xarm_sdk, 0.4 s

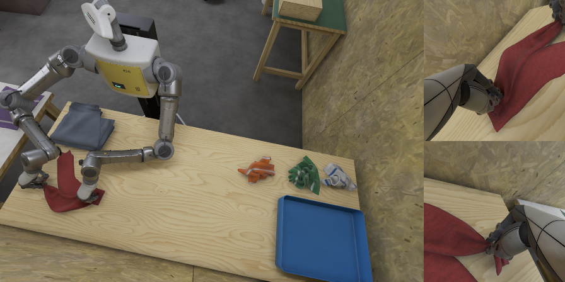R 683 -341 34, 0 0 -100, 73 -69 0, 0, tips 16 37 136, 25 53 135, 4 55 136, -11 51 132. L 678 -66 32, -1 1 -100, -94 34 1, 0, tips 20 -55 130, 28 -62 138, 8 -58 137, -11 -51 131. Base. Camera 766 507 1150, -43 -1 -90, -17 98 8
right.set_servo_cartesian([683.1, -341.3, 34.3, -179.9, -0.1, 46.7])
right.set_gripper_position(3)
right.move_thumb(16.3, 37.4, 135.6)
right.move_index(25.4, 52.8, 135.3)
right.move_middle(4.0, 55.2, 136.0)
right.move_ring(-11.3, 51.2, 131.6)
left.set_servo_cartesian([678.0, -66.2, 31.8, 179.3, 0.2, -109.8])
left.set_gripper_position(0)
left.move_thumb(19.6, -55.2, 130.4)
left.move_index(28.0, -61.6, 137.5)
left.move_middle(8.4, -57.7, 136.7)
left.move_ring(-11.0, -51.2, 131.3)
base.move(0.0, 0.0, 0.0)

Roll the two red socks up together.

right.set_servo_cartesian([675.4, -348.4, 50.7, -179.9, -0.1, 46.0])
right.set_gripper_position(0)
right.move_thumb(23.7, 87.4, 107.7)
right.move_index(17.4, 26.9, 121.6)
right.move_middle(5.5, 41.0, 128.5)
right.move_ring(-11.3, 51.8, 131.6)
left.set_servo_cartesian([678.4, -66.0, 31.7, 179.4, 0.2, -109.8])
left.set_gripper_position(1)
left.move_thumb(23.7, -86.3, 110.3)
left.move_index(19.0, -29.7, 122.2)
left.move_middle(5.1, -41.1, 127.3)
left.move_ring(-11.0, -51.4, 131.4)
